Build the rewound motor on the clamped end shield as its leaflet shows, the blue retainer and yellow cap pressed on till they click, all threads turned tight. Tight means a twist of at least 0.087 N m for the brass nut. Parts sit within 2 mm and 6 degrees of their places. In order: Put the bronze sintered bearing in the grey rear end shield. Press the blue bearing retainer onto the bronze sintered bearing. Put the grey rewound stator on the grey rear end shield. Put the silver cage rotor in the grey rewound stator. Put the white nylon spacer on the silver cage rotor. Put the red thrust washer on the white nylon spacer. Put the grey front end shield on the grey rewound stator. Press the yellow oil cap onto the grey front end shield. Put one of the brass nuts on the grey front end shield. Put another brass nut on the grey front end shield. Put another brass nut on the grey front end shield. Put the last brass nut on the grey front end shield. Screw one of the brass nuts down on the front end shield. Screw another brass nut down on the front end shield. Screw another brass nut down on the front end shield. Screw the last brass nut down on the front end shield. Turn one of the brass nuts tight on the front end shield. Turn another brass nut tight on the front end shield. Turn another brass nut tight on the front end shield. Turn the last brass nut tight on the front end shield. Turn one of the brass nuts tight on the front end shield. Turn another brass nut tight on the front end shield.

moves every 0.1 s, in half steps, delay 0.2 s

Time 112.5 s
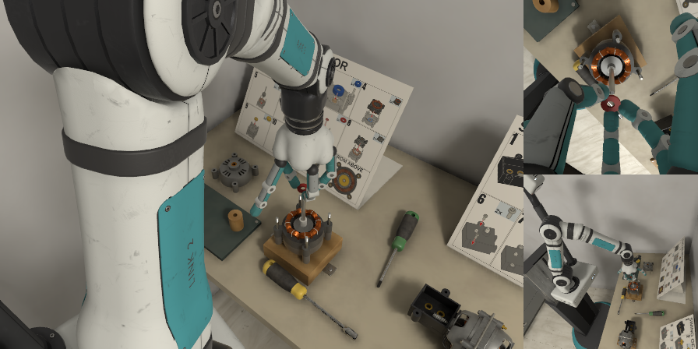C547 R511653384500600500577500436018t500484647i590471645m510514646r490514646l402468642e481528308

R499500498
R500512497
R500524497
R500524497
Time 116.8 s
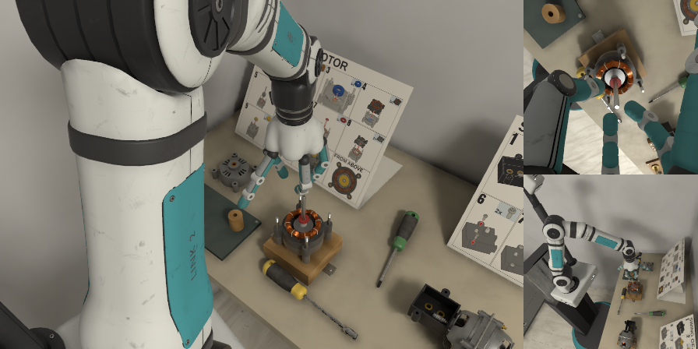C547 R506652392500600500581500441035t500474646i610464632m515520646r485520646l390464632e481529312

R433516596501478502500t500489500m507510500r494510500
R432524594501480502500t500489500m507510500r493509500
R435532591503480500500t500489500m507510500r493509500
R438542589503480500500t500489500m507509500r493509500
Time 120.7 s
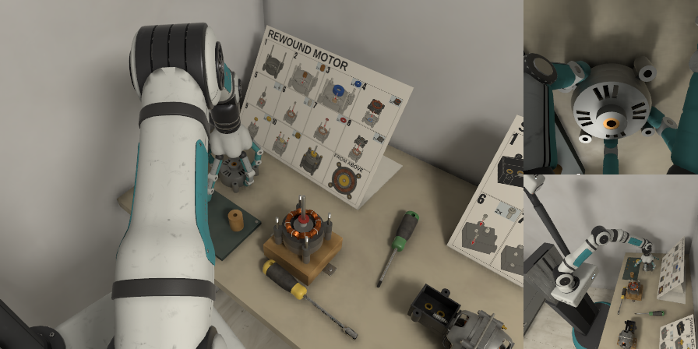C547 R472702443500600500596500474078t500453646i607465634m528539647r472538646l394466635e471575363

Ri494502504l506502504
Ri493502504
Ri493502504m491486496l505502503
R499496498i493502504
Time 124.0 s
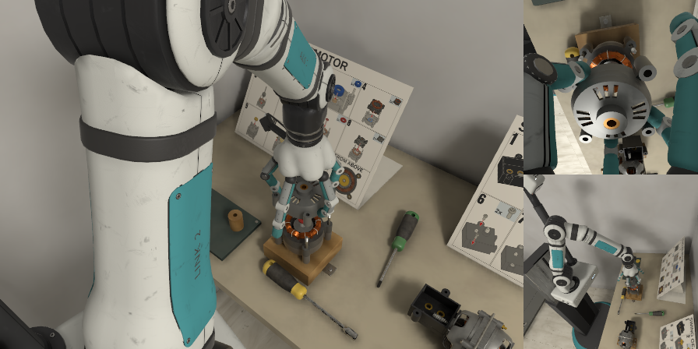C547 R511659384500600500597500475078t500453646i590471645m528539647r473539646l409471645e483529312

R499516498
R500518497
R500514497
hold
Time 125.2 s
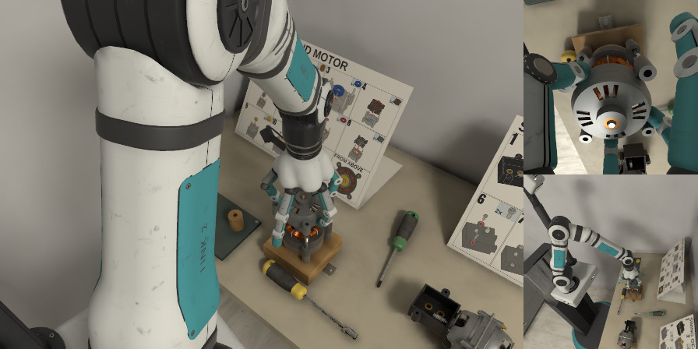C547 R510667384500600500597500475078t500453646i590471645m528539647r473539646l409471645e484532317

R499512496
R499506498
hold
hold
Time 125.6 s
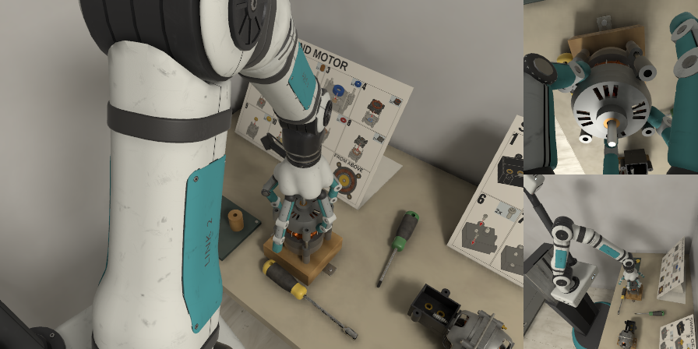C547 R510671384500600500597500474078t500454646i590471645m528539647r473539646l409471645e485533320

hold
R500518497
R500536497
R500532497
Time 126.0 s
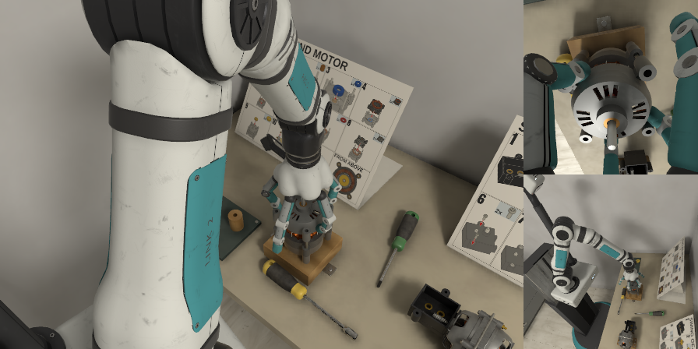C547 R510672384500600500597500474078t500454646i590471645m528539647r473539646l409471645e485533320

R500520497t500513497m492489497r506490498l501500500
Rt500504499m497496499r502496499
Rt500499500m501500500r500501500l499500500
Rm501501500r500501500l499500500
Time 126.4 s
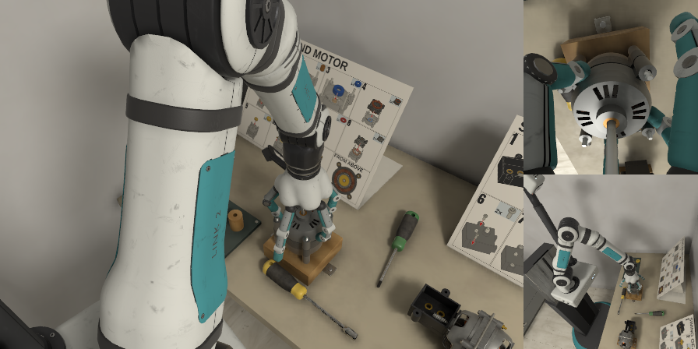C547 R511678384500600500597500474079t500453646i590471645m528539647r472538646l410471645e487536325

R499500498r500501500
Rt500499500m500501500r499501500
Rt500497500m502502500r498502500
Rt500494500i508498496m503505500r496505500l493498496
Ri513496492m503504500r497504500l487496492
Ri517494489m501502500r498502500l487496492
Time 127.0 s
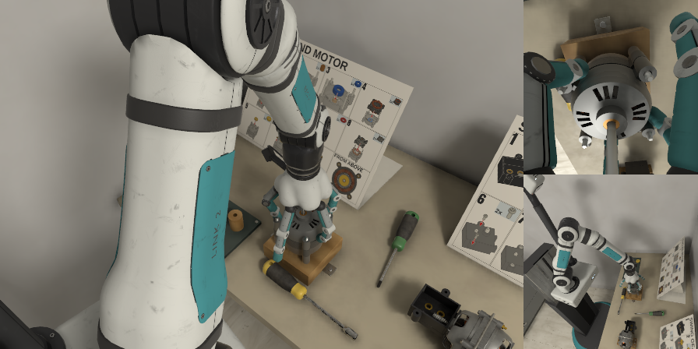C547 R510679384500600500597500474084t500450646i590471645m530541647r471541646l409471645e487536325

Rl488496491
Ri510497492l490497492
Rl492497493
Ri504499497
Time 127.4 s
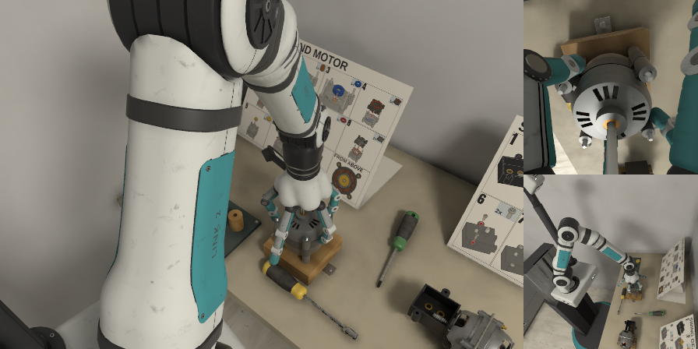C547 R510679384500600500597500474093t500446646i607465635m532544647r468544646l395466636e487536325

Ri504499496
R500494497i502499498
R500470497
R494448499500502500500t500502500m499499500r501499500
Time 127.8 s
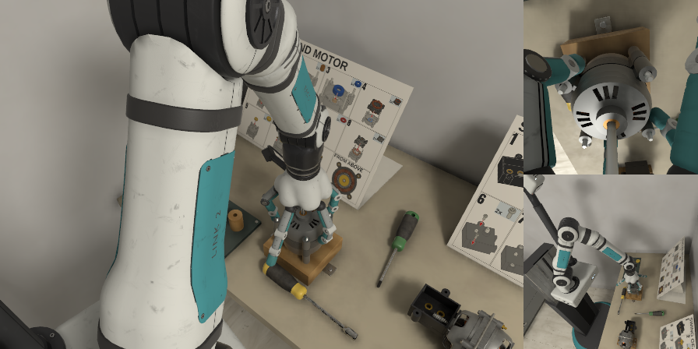C547 R510679384500600500597500474093t500445646i611464630m532544647r468544646l388464630e487536325

R477444513500512500500t500505500m497496500r503496500
R457452530500524500500t500508500m495493500r505493500
R434464549500538500500t500510500m494491500r506491500
R414476562500550500500t500511500m493491500r507491500
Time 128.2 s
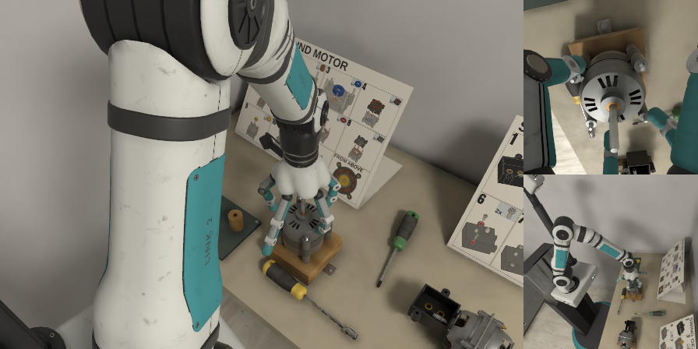C547 R508670385500600500595500470090t500447646i613463629m531543647r469543646l388463630e484533320

R403486568501554502500t500511500m493490500r507491500
R405494570501554502500t500511500m493490500r507491500
R406502569501550502500t500502500m499498500r501498500
R403510568501542502500t500507498i498501501m496494498r504494498l502501502
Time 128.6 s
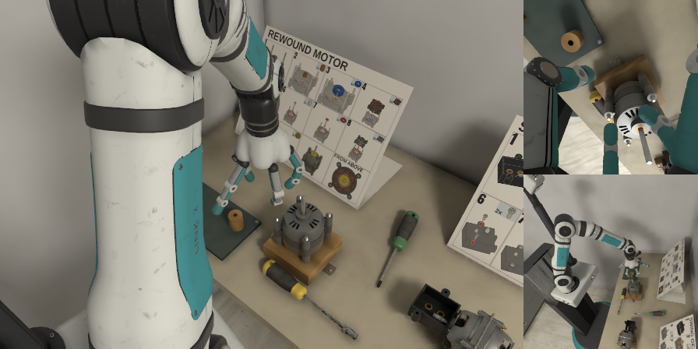C547 R491664399501600500579500439064t500461646i612463629m523533647r477532647l388463630e478534323

R403518568501526502500t500502500i500500499m498498500r501498500l500500499
R406524569501512502500t500501500i501500499m499498500r501499500l500500499
R409534566t500506498i498501502m496495498r504495498l502501502
R414546562t500501500i501500500m499499500r501499500l498500499
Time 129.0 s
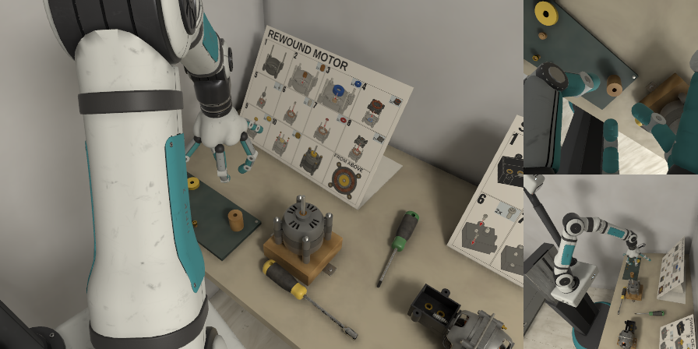C547 R470667415501600500557499418048t500468646i611464631m519526646r481526646l389464631e470541335

R423562555501500502500t500502499i500500501m498497499r501498499l499500500
R437574546t500507497i496501504m496494497r504495498l505501504
R462572529t500498501i501500499m501501501r499501501l500499500
R483558511t500502500i499500500m499499500r501498500l501500500
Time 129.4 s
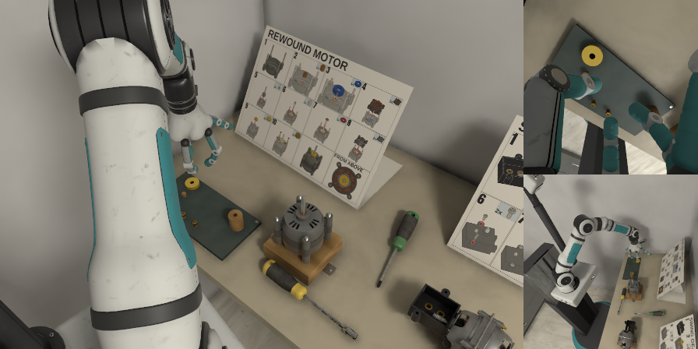C547 R451677430500600499556499417043t500470645i612464630m517524646r482524645l387464629e462554349

R496532501t500495503i503499497m503504502r498503502l497499497
hold
Rl497499498
hold
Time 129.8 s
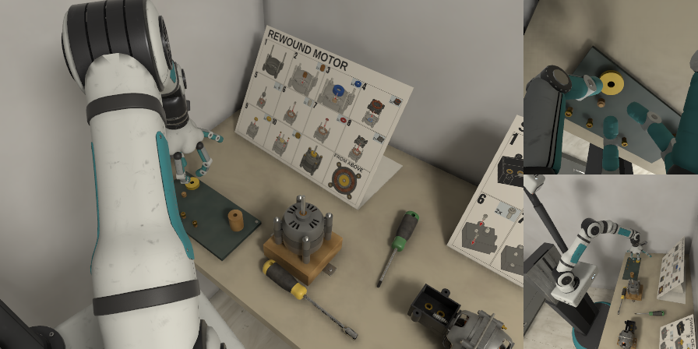C547 R445690434500600499556499417040t500472645i611464631m516522645r483523645l391464632e459563356

R502502499l497499497
R502524499l498500498
R500548497l499500499
R500546497
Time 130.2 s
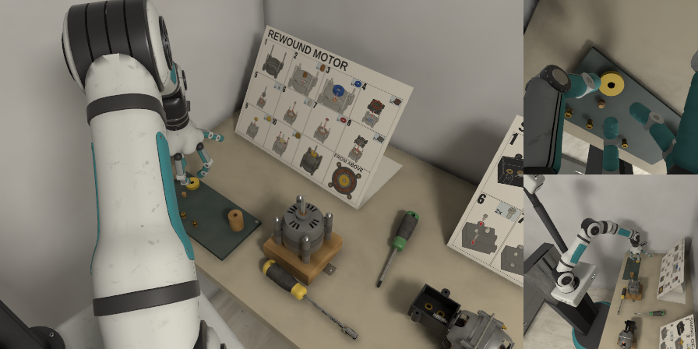C547 R445690435500600500556500417045t500469647i613463629m518525646r482525646l388463630e459563356

R500528500
R500512497
hold
hold
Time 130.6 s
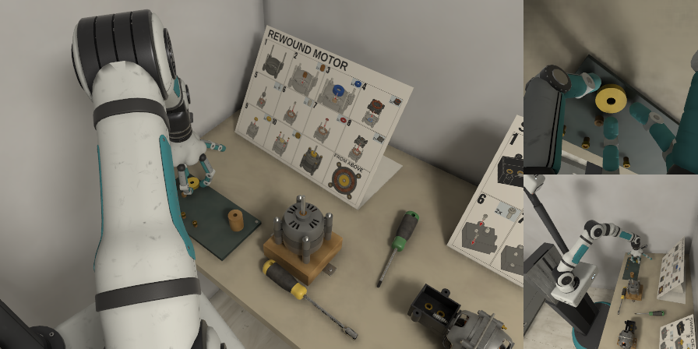C547 R445700435500600500556500417045t500469647i613463629m518525646r482525646l387463629e458569359

hold
Rt500502500m499499500r501499500
Rt500505500m498497500r503496500
R500500497t500505500
Rt500505500m497497500r503496500
Rt500505500m497497500r503496500
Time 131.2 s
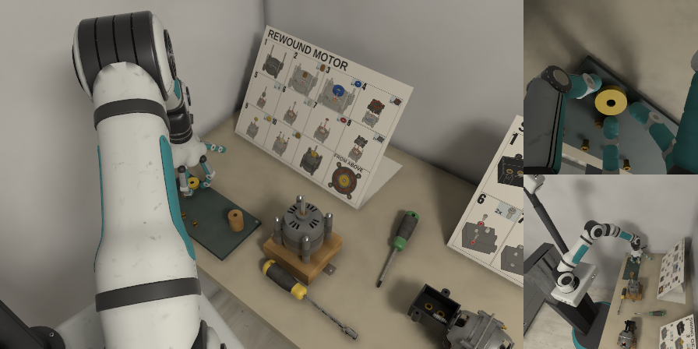C547 R445700435500600500556500417042t500471647i613463629m517524646r483524646l387463629e458569359

Rt500505500m497497500r503496500
Rt500505500m498496500r503496500
Rt500501499m501500500r500499499
Rt500504497i498501502m499498498r502497498l501500501
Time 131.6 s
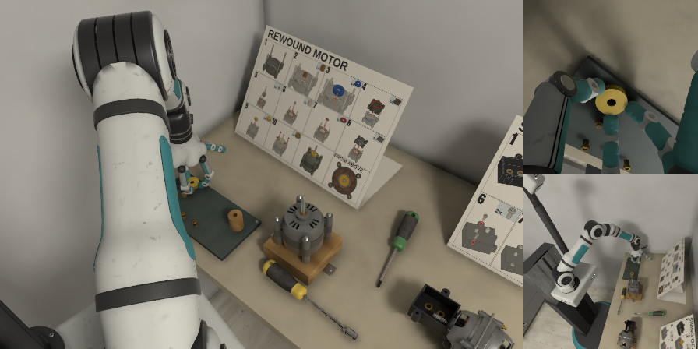C547 R445700435500600500556500417032t500476647i613463629m514520646r486519647l387463629e458569359

Rt500508496i494502505m496495497r504495497l505502505
Ri494502505l506502505
Rt500507497i494502505l506502505
Ri494502505m497496498l506502505
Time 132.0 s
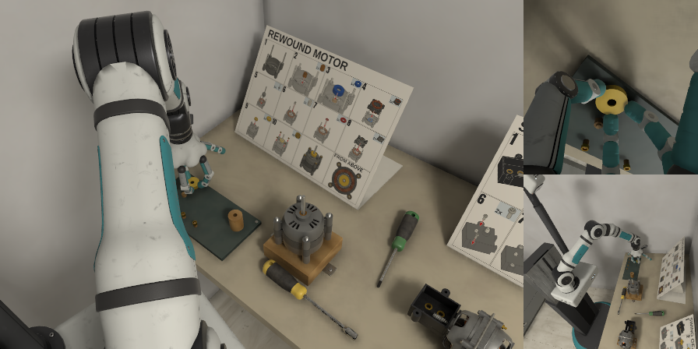C547 R445700434500600500556500417030t500478646i609464632m514519646r487519646l390464631e458569359

Ri494502505l506502505
Ri494502504l506502504
R502494499i494502504l506502504
R503472497i493502504l506502504
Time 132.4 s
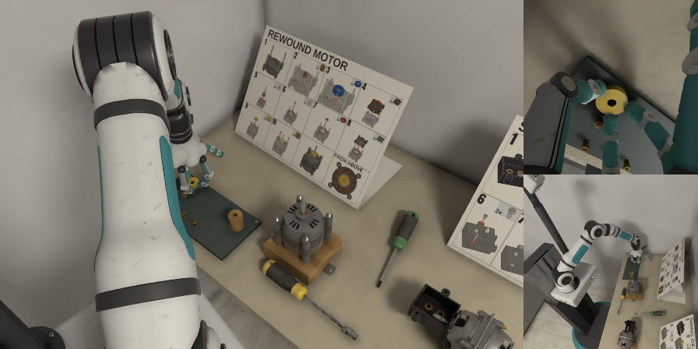C547 R445700434500600500556500417030t500478646i603467638m514519646r487519646l397467638e458569359

R503442495i493502504l507502504
R510412490i493502504
R517396483
R531394475i496502502m496496498l503501501
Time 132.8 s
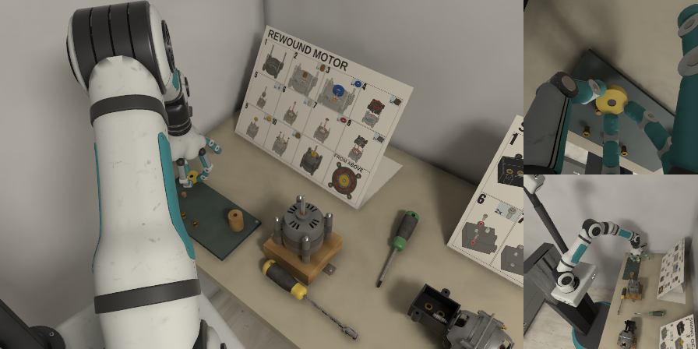C547 R446692434500600500556500417030t500478646i594469642m514520646r487519647l405469643e459565357

R542400466
R554408459t500506498l503501501
R563418451499502498500
R571432445
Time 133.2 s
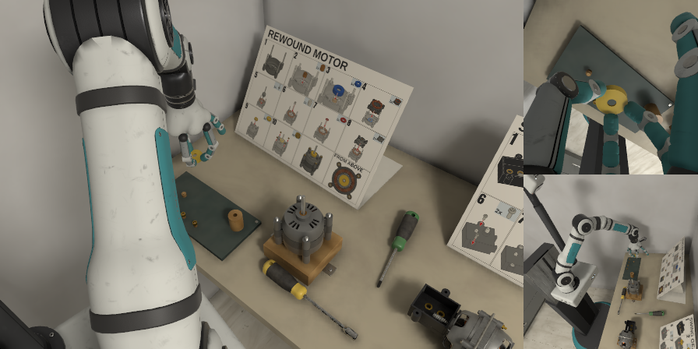C547 R453669428500600501556501417030t500478646i590471645m513520646r487519647l409470644e463550346

R577440440
R582448436
R583456435
R587466432
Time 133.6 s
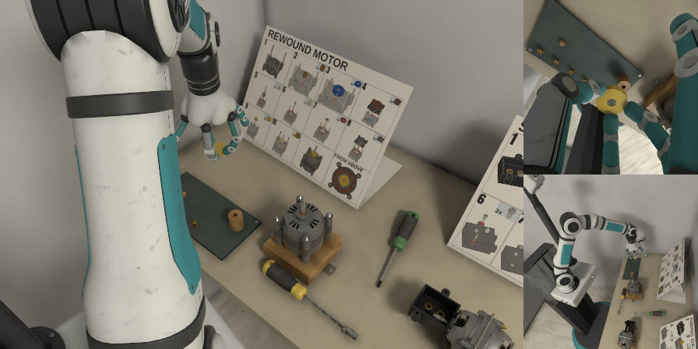C547 R470654416500600501555501416030t500478647i590471645m513520646r487519647l410471645e470538331

R589474432
R589480432500502500500
R589486432
R588492431
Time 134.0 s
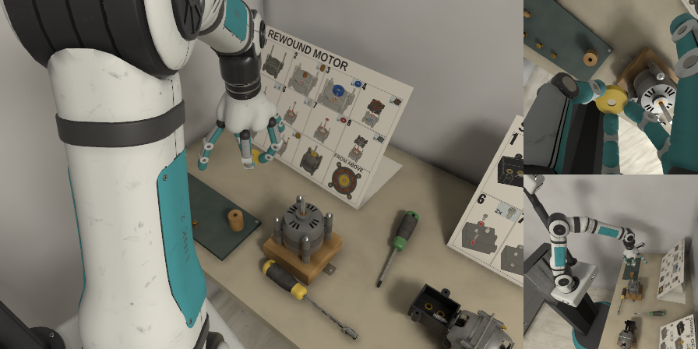C547 R489648401500600501555501416030t500478647i590471645m513520646r487519647l410471645e475530317

R582500436
R562510452
R539518468
R519512485
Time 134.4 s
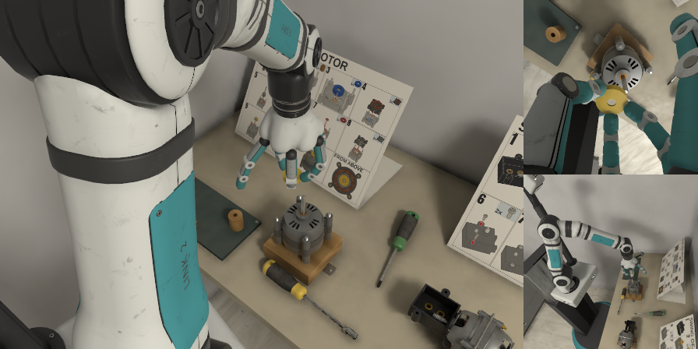C547 R507647386499600501554501416030t500478647i590471645m513520646r487519647l410471645e479527306

hold
R500498497499500498500
hold
R499502498
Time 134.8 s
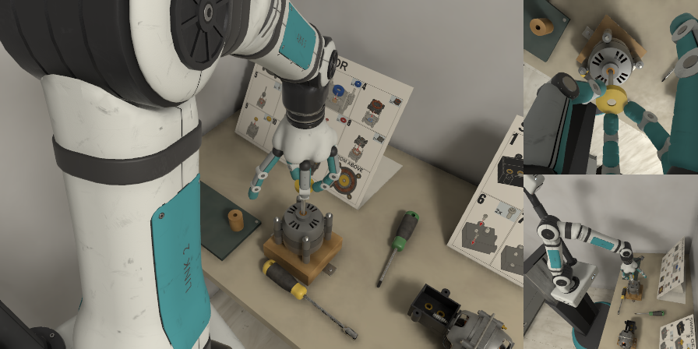C547 R511649384500600501554501416030t500478647i590471645m513520646r487519647l410471645e480527306

R499518498
R499532498
R499528498
R499520498
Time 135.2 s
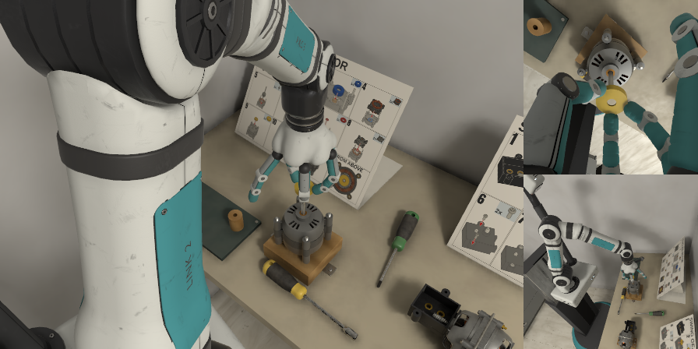C547 R511652384500600500554500416030t500478647i590471645m513520646r487519647l410471645e481528307

R499516498
R499512498
R499506496
hold
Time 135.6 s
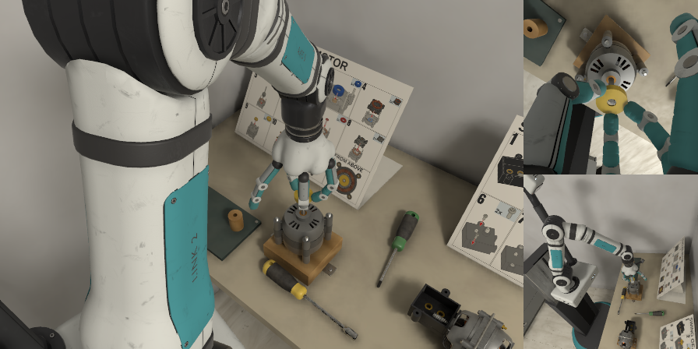C547 R510657384500600500554500416030t500478647i590471645m513520646r487519647l410471645e482529311

R500498497
hold
R500502497
R500518497
R499534498
